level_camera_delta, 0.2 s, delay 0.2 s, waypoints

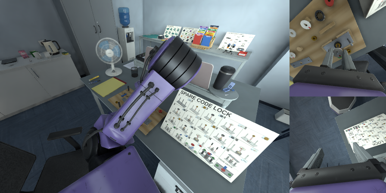R 433 166 9, 0 100 0, -56 0 83, 94. L -13 534 445, 0 100 0, 5 0 -100, 30. Base. Head 56 42. Camera 627, 0 67 74, 100 0 0

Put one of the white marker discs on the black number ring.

R500500499 L500508500500500500470 B500500499 E498500
